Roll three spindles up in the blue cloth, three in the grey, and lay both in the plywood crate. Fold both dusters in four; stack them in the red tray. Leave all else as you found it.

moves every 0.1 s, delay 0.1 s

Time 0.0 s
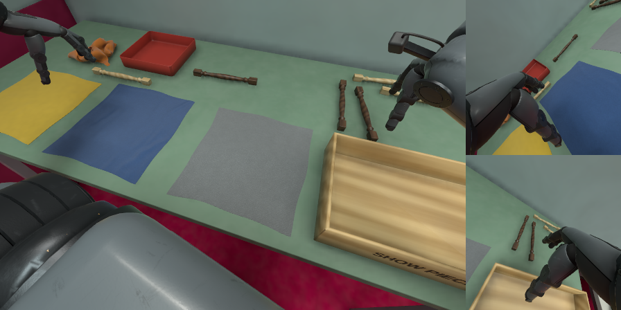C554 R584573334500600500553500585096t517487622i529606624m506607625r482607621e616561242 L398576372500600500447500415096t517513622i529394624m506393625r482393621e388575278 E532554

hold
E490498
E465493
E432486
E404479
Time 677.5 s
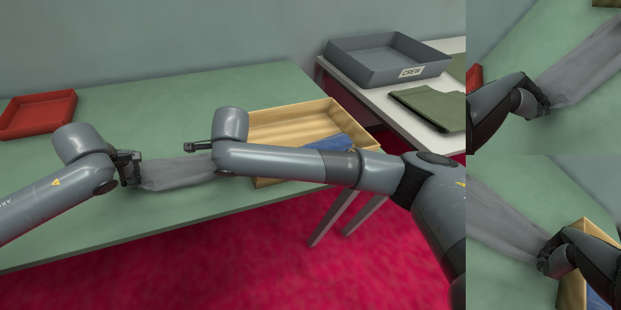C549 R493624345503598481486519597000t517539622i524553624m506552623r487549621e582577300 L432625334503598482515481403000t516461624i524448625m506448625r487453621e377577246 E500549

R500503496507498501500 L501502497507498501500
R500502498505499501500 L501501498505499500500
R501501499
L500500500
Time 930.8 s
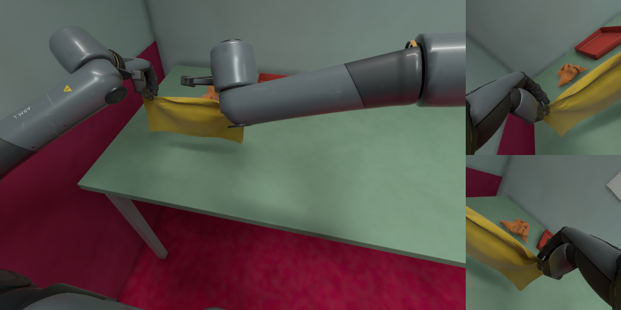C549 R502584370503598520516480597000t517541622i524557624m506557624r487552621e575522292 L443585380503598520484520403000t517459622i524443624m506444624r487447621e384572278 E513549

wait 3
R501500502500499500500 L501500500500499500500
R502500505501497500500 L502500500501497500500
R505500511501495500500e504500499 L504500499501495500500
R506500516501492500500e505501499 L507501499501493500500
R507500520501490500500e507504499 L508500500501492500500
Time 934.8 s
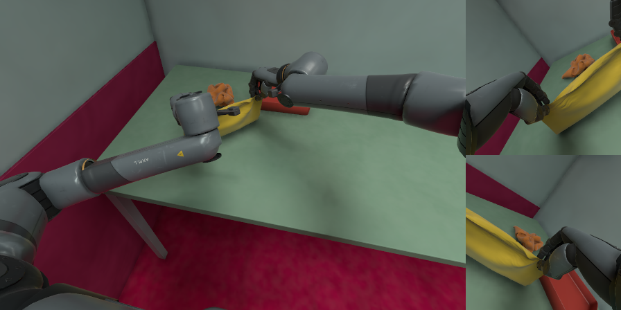C549 R520601404483595527449468580000t518541622i524557624m506557624r487552621e580539295 L470601371486594530540533414000t517459622i524443624m506444624r487448621e406587297 E513549

R503503495501500501500 L503502495
R507506489 L506505489501500500500
R509507487 L508507487
R508507487501500501500 L509508487
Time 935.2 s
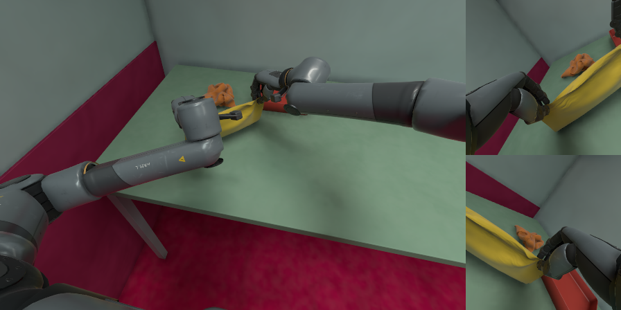C549 R522602401482594528449467579000t518541622i524557624m506557624r487552621e584540293 L471603368486594531540534415000t517459622i524443624m506444624r487448621e407588296 E513549

R507508488 L508508489501500501500
R507509489 L507509489
R507509489501499501500 L507509489
R506510489 L506510489501500500500
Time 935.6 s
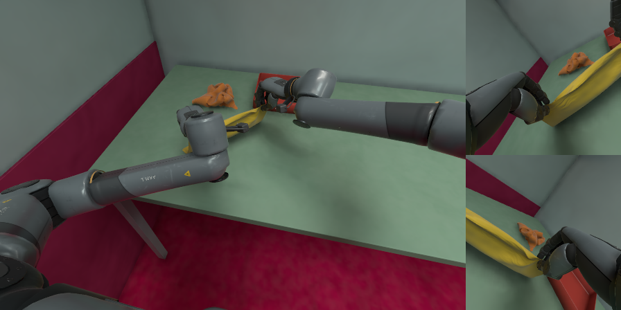C549 R525606396481594529449465579000t518541622i524557624m506557624r487552621e591546290 L475607363485594532539535415000t517459622i524443624m506444624r487448621e408591295 E513549

R507510489 L506510489
R507510490501500501500 L507510490
R507510490 L507510490501500501500
R506511489 L507510490e503503499
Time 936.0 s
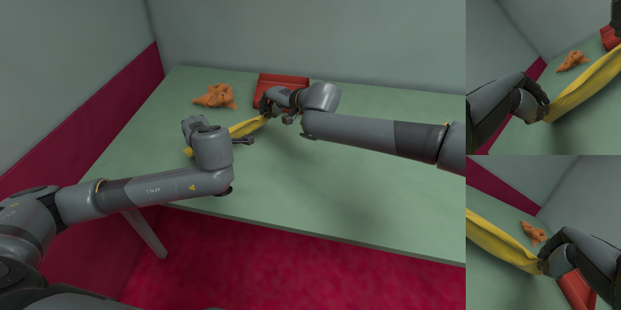C549 R528610391480593531449463578000t518541622i524557624m506557624r487552621e597552286 L478611359485593533539536415000t517459622i524443624m506444624r487448621e410593294 E513549

R506510489 L506510490e502502499
R506510490501500501500 L506510490
R506509490 L506510490501500500500
R507510490 L506509490
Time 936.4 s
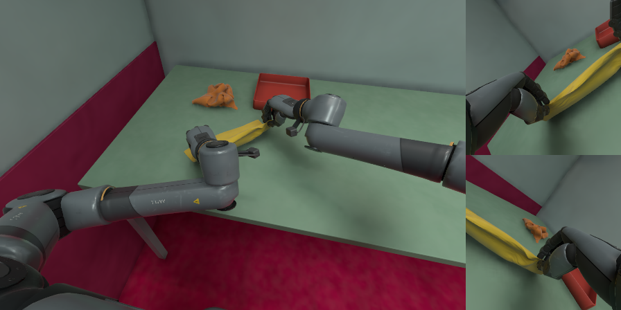C549 R531615387480593532450462578000t518541621i524557624m506557624r487552621e602558282 L480616355484593534539537416000t517459622i524443624m506444624r487448621e411595293 E513549

R506509491501500501500 L506509490501500501500
R506508491 L506508491
R506508490 L506508491
R505508491501500500500 L506509490501500500500
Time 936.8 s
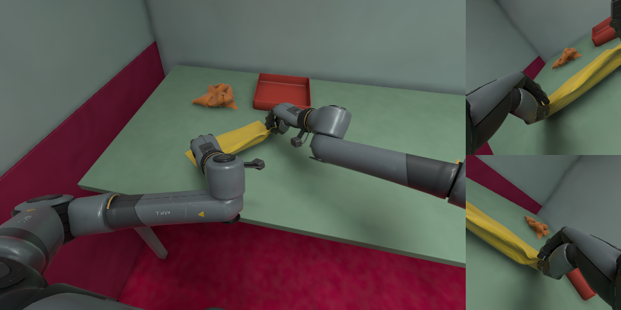C549 R533619383479592533450461577000t518541621i524557624m506557624r487552621e605564278 L483619350484592535539539416000t517459622i524443624m506444624r487448621e413598292 E513549

R505509491501500501500 L505509490
R506508491501500501500 L505508491
R506508491 L506507492501500501500
R505507491 L506507492
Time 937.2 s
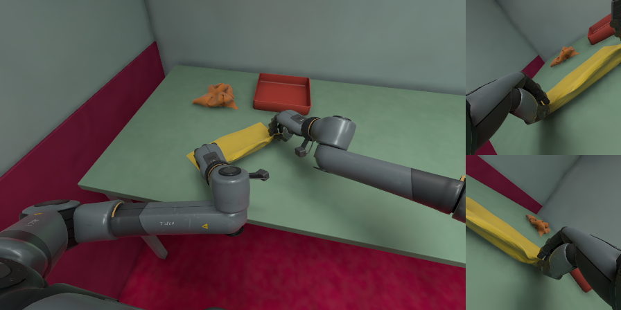C549 R536622379478591534451460577000t518541621i524557624m506557624r487552621e608568273 L485623346484592537538540417000t517459622i524443624m506444624r487448621e414600291 E513549

R505506492 L505506492
R505505493 L504505492
R504503494 L504503493
R503503494 L503503495
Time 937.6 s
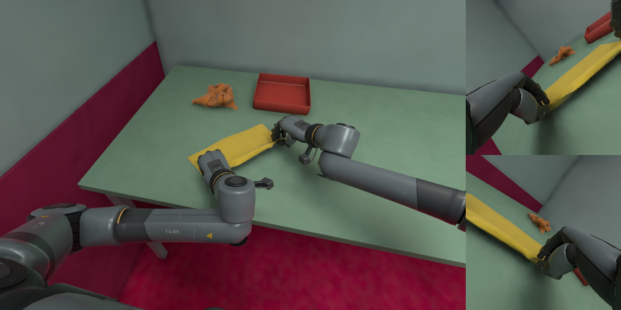C549 R538625375478591534451460577000t518541621i524557624m506557624r487552621e610571270 L488626343483591537538541417000t517459622i524443624m506444624r487448621e416602290 E513549

R502502496 L502502496
R502502498 L501501497
R501501499 L501500499
hold
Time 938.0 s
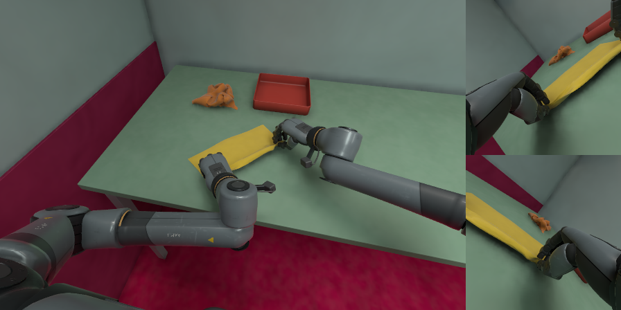C549 R539626374478591534450460577000t518541621i524557624m506557624r487552621e611572268 L488626341483591537538541417000t517459622i524443624m506444624r487448621e417603290 E513549

L500500500
hold
Rt501512496
R500499500t501506498i500495498m500499499r500504501 L500499500t501494498i500504498m500500499r500496500
R500498500t500494501i500504500m500506501r499509500 L500498500499500499500t500506501i500496500m500493501r499492500e500498503
R500498499499500499500t499486502i501510500m500510501r499514500 L500498500498500499500t500514502i501490501m500489501r499487500e500498503
R500498499t499484502i501511501m500510501r499509499 L500498499t500516502i501489501m500490501r499491499
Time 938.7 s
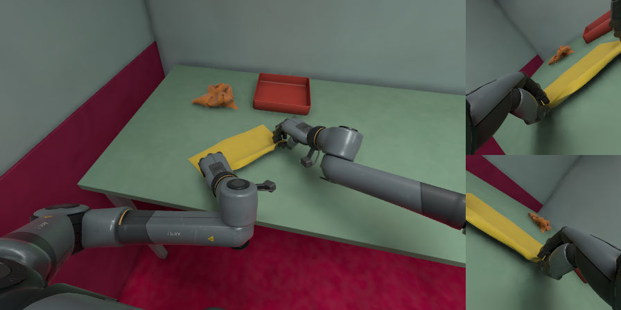C549 R539625374478592534450460577005t518538622i525559624m506561624r486558621e611571268 L489626342484592536539540417004t517461622i525441624m506439624r486442621e417602290 E513549

R500497500499500499500t499489501m500506500r499508500 L501498499499500499500t500511501r499492500
Rt500496500m500502500 L501498500498500499500t500504500i500497500m500498500
R499499500499500500500 L500499500
hold
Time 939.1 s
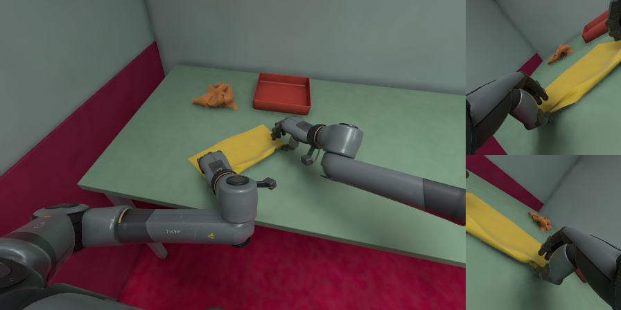C549 R539625374480592532450462578026t517526623i525568625m506568625r486568621e611569269 L489625341484593534539537416026t517474623i525432625m506432625r486432621e417602291 E513549

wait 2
R501500499
R501500498499500499500 L501500499499500499500
R502499497498500498500 L502500497498500499500
R503499496497500498500 L503500495497500499500
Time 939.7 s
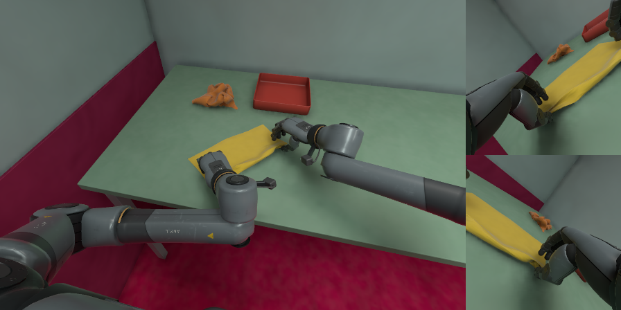C549 R539625373480593531450463578026t517526623i525568625m506568625r485568621e612568269 L489625341485593533539537416026t517474623i525432625m506432625r486432621e417603290 E513549

R504500494496500498500 L504499494496500498500e506508493
R504499493495500497500 L504499494496500498500e508513487
R504499493495500497500 L504500493496500498500e509515485
R504500494496500497500 L504500493495500498500e510515484
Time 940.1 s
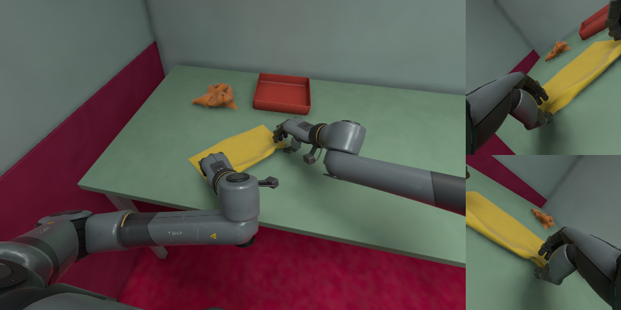C549 R541625371483595526449469580026t517526623i525568625m506568625r485568621e612562270 L491625339487595528540531414026t517474623i525432625m506432625r486432621e420606287 E513549

R504500493496500497500 L504499494495500498500e512515484
R504499493495500497500e500479504 L504499494496500498500e512515484
R504498494495500498500 L504499494496500498500e513514483
R504498494496500498500 L504499494496500498500e515513483
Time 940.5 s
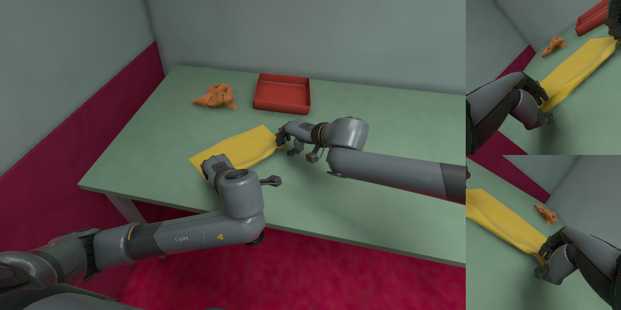C549 R543625368487597520448477582026t517526623i525568625m506568625r485568621e613555271 L492625336490597521541523412026t517474623i525432625m506432625r486432621e425613280 E513549

R504497493496500497500 L504498494496500498500e516512482
R504496494496500497500 L504496494496500498500e518512482
R503493496496500497500 L503493495497500498500e521512481
R502490497496500498500 L502490496497500499500e525511481
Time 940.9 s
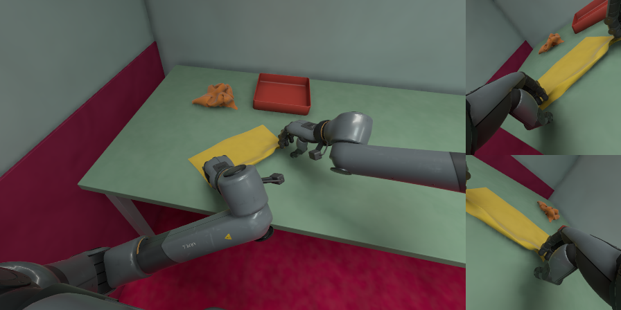C549 R545623365491599514447483583026t517526623i525568625m506568625r485569621e613548272 L495624333493599515541516410026t517474623i525432625m506432625r486432621e432618273 E513549

R501485498497499498500 L501486498496500499500e530510481
R501483498497499498500 L500484499496499499500e533508481
R500482499497500498500 L500484500497499499500e532505484
R499483500497500498500 L500485500498500499500e528502487
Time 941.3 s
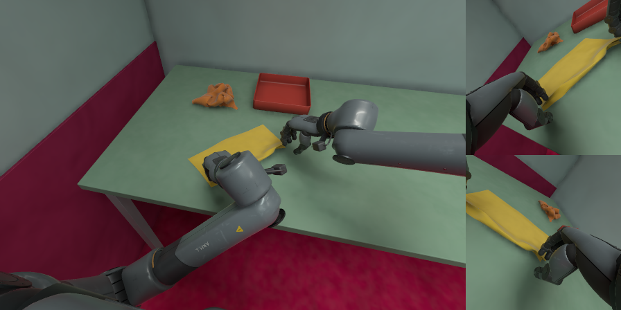C549 R546618364494599509446489583026t517526623i525568625m506568625r485569621e611539272 L495618332496599509542510410026t517474623i525432625m506432625r486432621e444623264 E513549

R500488500 L499489500e520501492
R500493501499500499500 L499493500499500500500e512500496
R500497501 L500497500e506500498
hold
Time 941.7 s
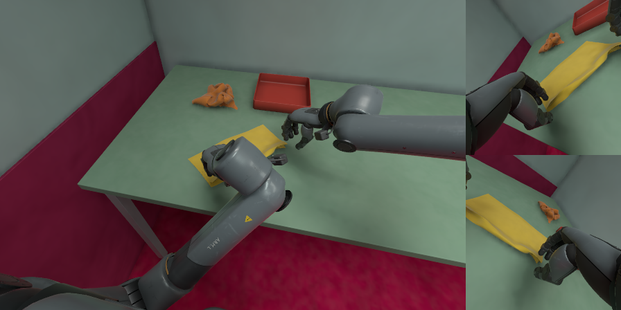C549 R546612364496600506446492584026t517526623i525568625m506568625r485569621e610534273 L495613331497600507542507410026t517474623i525432625m506432625r486432621e454623260 E513549

hold
R501499499500501500500 L500499502500502500500t500505500i500495500m500495500r500495500
R504499499 L501499504500504499500t500511500i501489500m500489500r499489500
R508499498500503500500 L502498507499508499500t500516500i501485500m500485500r499488500
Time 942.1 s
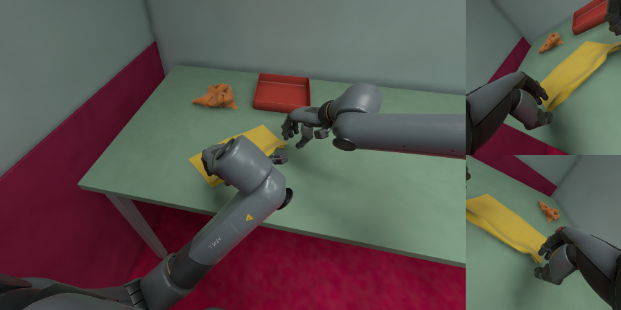C549 R546612364496600506446493584026t517526623i525568625m506568625r485569621e610534273 L495613332497600506541507409028t517475623i526431625m506430625r485431621e454623260 E513549

R512498497500504500500 L502497510499512500500r499488500
R515497497500505500500 L502496513499514500500m500494500
R517496497500506500500 L503495515499516499500i500498500
R517496496500506500500 L503495516499517499500
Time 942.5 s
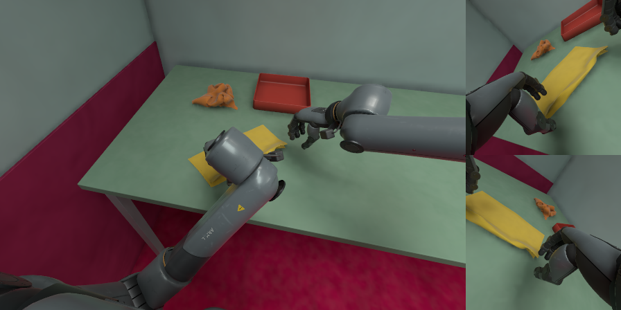C549 R551611363496600506451493587026t517526623i525568625m506568625r485569621e613534269 L496612336498600505526506404058t517490623i527416625m506416625r484416621e453623263 E513549

R517496496500506500500 L503495516499517500500e488496517
R517497496499506500500 L503495515499516500500e482494522
R517497497499506500500 L503495516498517499500e480493523
R517496497500506499500 L503496516498517499500e481492521
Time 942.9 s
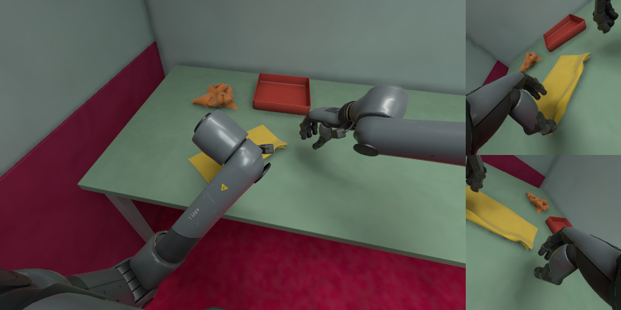C549 R558610361497600506459493591026t517526623i525568625m506568625r485569621e616533265 L498610343499600503501503400059t517491623i527416625m506415625r484415621e448621270 E513549

R517496496500506499500 L503496515499517499500e487493517
R518496496500506500500 L504497515499517499500
R518497496500506500500e504496490 L504499515499516499500
R518498496500506500500 L505501515500516499500
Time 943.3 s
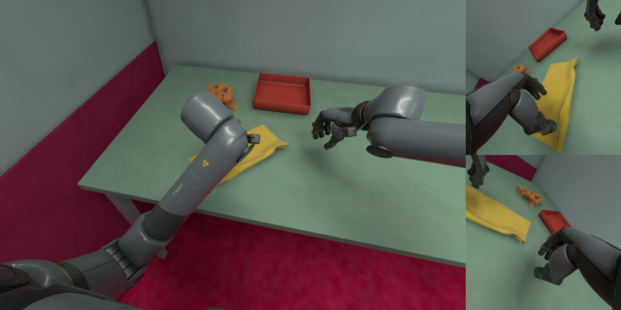C549 R566608359498600507468493595026t517526623i525568625m506568625r485569621e618533260 L499608350500600500474500403059t517491623i527416625m506415625r484415621e443618278 E513549

R518498496500506500500 L505502515500517499500
R518499496500506500500 L505503515500517500500
R519499496501507500500 L506504515501516500500
R519499496501507500500 L506504515501517499500
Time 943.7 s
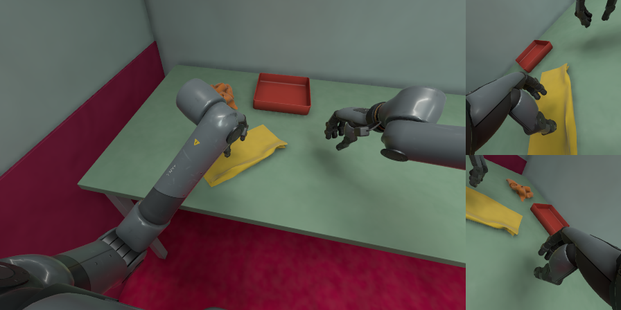C549 R574607358498600507477493597026t517526623i525568625m506568625r485569621e620532255 L501609356500600499451499413059t517491623i527416625m506415625r484415621e441615283 E513549

R519499496500506500500 L506504515500517499500
R519499496500506500500 L506503515500516500500
R518499496500506500500 L506504515500516500500
R517499496500506500500 L505504513500515499500
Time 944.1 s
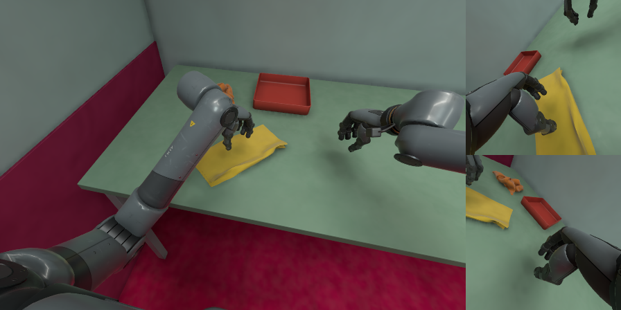C549 R582606356499600508487492599026t517526623i525568625m506568625r485569621e622532250 L504611363500600500430500428059t517491623i527416625m506415625r484415621e440612288 E513549

R514499496500505500500 L504502511501513499500
R510500497500504500500 L503502508501509500500
R506500499 L502501505500505500500
hold
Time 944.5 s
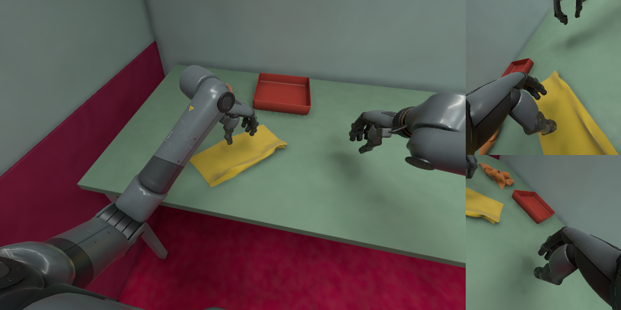C549 R589606354499600508495492600026t517526623i525568625m506568625r485569621e624532247 L506612368500600500418500443059t517491623i527416625m506415625r484415621e440608293 E513549

hold
L500500500
hold
hold
L501499500500501500500e483492506
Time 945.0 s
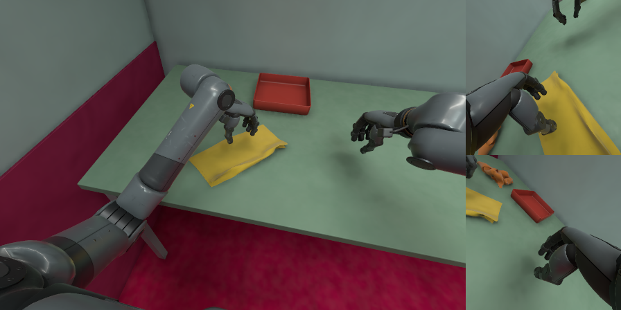C549 R589606354500600508495492600026t517526623i525568625m506568625r485569621e624532247 L506612369500600500417500444059t517491623i527416625m506415625r484415621e441608294 E513549

Le468483511
Le464478513
Le465475513
L500500499e467472512
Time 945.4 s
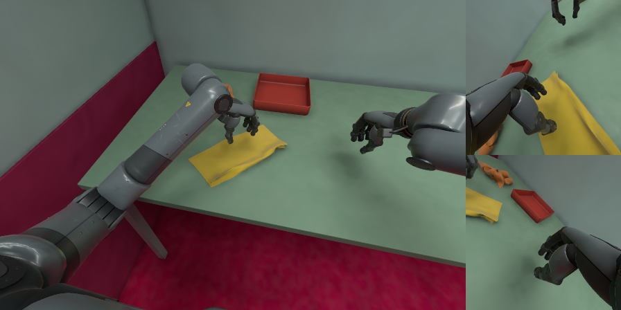C549 R589606354500600508495492600026t517526623i525568625m506568625r485569621e624532247 L507612369500600500416500445059t517491623i527416625m506415625r484415621e430602298 E513549

L501499499e471469512
Le474468511
Le477466511
Le480464510
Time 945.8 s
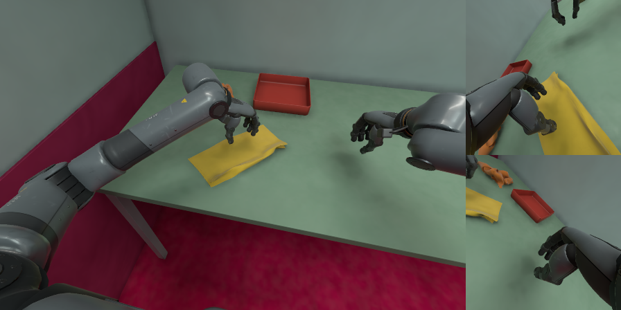C549 R589606354500600508495492600026t517526623i525568625m506568625r485569621e624532247 L507613369500600500416499445059t517491623i527416625m506415625r484415621e418588303 E513549

L500499500e485467508
Le491480504
R500500499 L500500500
hold
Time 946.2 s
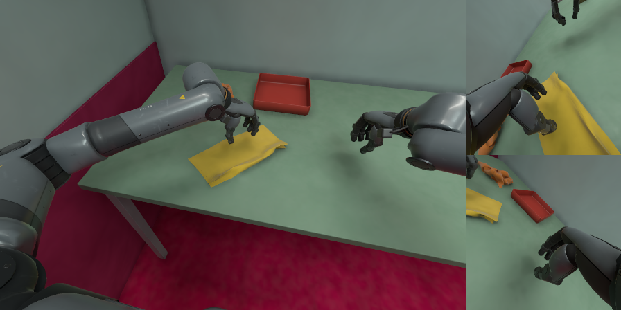C549 R589606354500600508495492600026t517526623i525568625m506568625r485569621e624532247 L506612369500600500416500445059t517491623i527416625m506415625r484415621e411576307 E513549

hold
L500502499
L500505499
L500510498
L500515498501500500500
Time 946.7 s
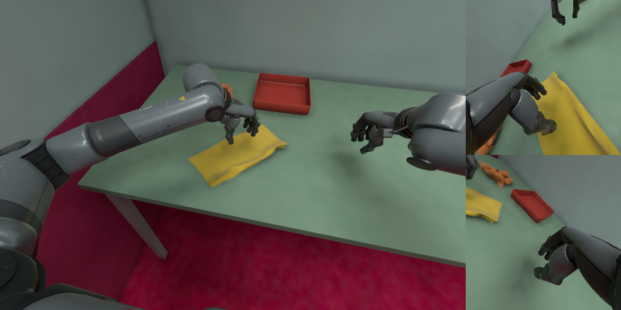C549 R589606354500600508495492600026t517526623i525568625m506568625r485569621e624532247 L507614368500600499416500445059t517491623i527416625m506415625r484415621e411576307 E513549

L500518498
L500518498
L500515499
L500512499
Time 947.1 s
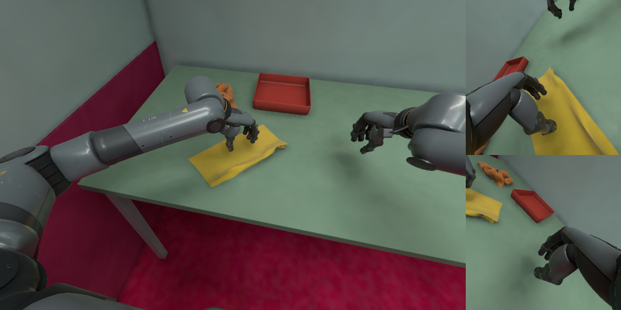C549 R589606354500600508495492600026t517526623i525568625m506568625r485569621e624532247 L507621368500600500416500445059t517491623i527416625m506415625r484415621e411579305 E513549

L500510499
L500508500
L500506500
L500505500
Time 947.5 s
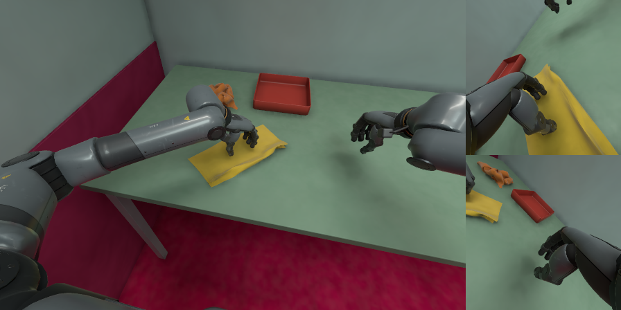C549 R589606354500600508495492600026t517526623i525568625m506568625r485569621e624532247 L507625367500600500416500445059t517491623i527416625m506415625r484415621e411581304 E513549

L500504500
hold
hold
hold
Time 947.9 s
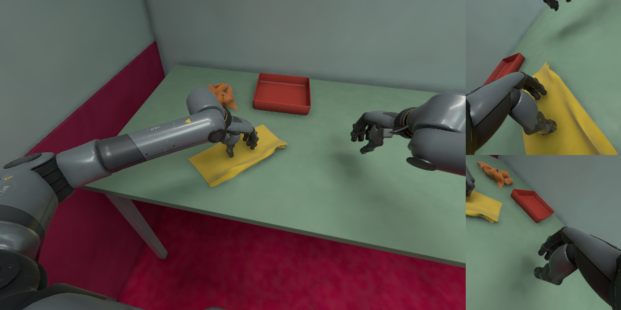C549 R589606354500600508495492600026t517526623i525568625m506568625r485569621e624532247 L507627368500600500416500445059t517491623i527416625m506415625r484415621e412582304 E513549

L500501500
L500503500
L500504500
L500503500
L500503499
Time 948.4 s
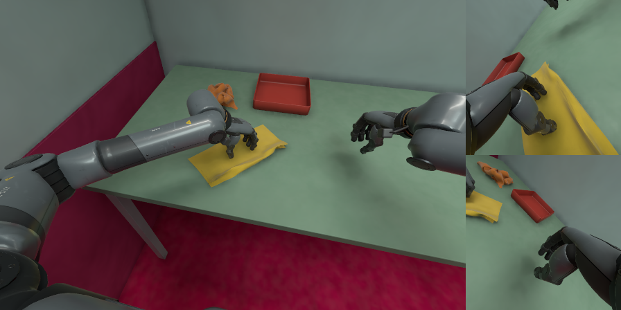C549 R589606354500600508495492600026t517526623i525568625m506568625r485569621e624532247 L507628368500600500416500445059t517491623i527416625m506415625r484415621e412582304 E513549

L500503499
L500503500
L500504500
L499504499m500499500
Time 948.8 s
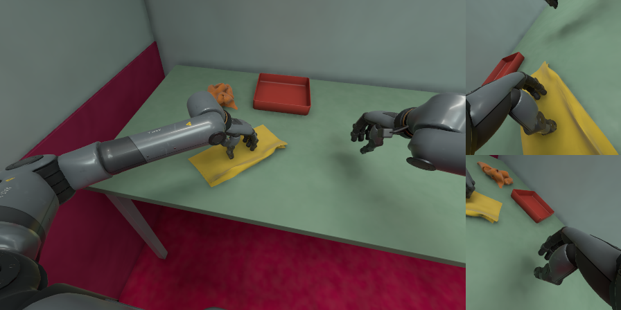C549 R589606354500600508495492600026t517526623i525568625m506568625r485569621e624532247 L507629368500600501416501445059t517491623i527416625m506416625r484415621e412583304 E513549

L499504499
Li500499500
L500505500
hold
hold
L499504499t500500501
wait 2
Li500500499
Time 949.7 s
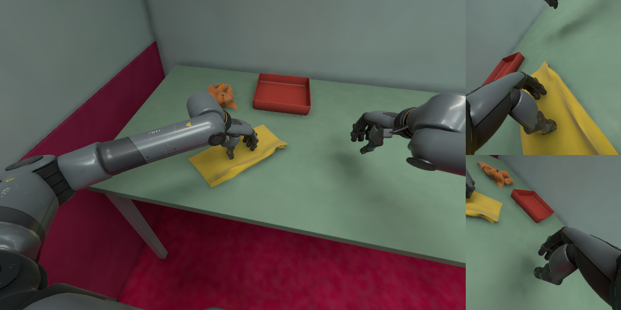C549 R589606354500600508495492600026t517526623i525568625m506568625r485569621e624532247 L507629368500600501416501445059t517491624i527415625m506415624r484415621e412583304 E513549

Lt500501500m500499501
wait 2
Lt500497499i499507500m500505500r500505500
L500505500t500491500i499512501m500511500r501511500
Lt500489500i499507501m500511500r501511500
Li500505500m500505500r500505500
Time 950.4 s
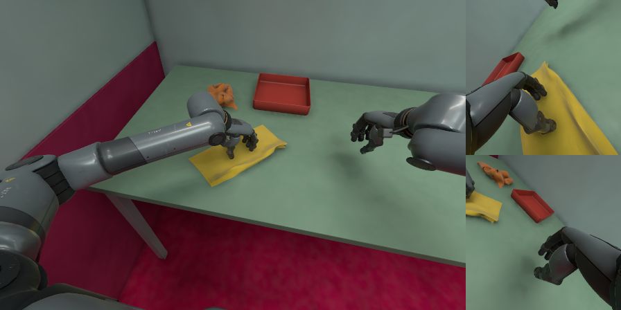C549 R589606354500600508495492600026t517526623i525568625m506568625r485569621e624532247 L507629368500600501416501445052t517489624i526421624m506419624r484420621e412583304 E513549

Lt500497500i500503500m500503500r500503500
Lt500496500
Lt501497499i500502500r500505500
Lt501490498i500506499m500503499r500505500
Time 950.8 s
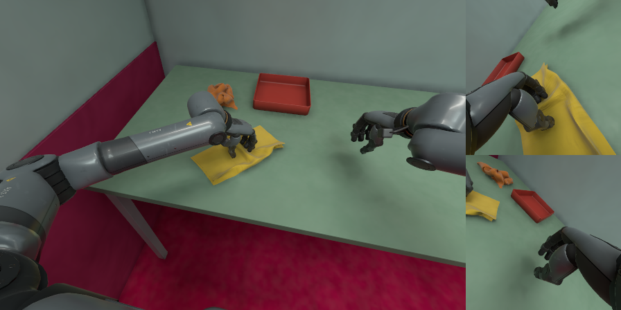C549 R589606354500600508495492600026t517526623i525568625m506568625r485569621e624532247 L507629368500600501416501445040t516483624i526426625m506426624r485427621e412583304 E513549

Lt502484497i499509498m500505499r500505500
L499505499m500505499
L499505499t500494499r500503500
Lt500500501i500502501m500503501r500504500
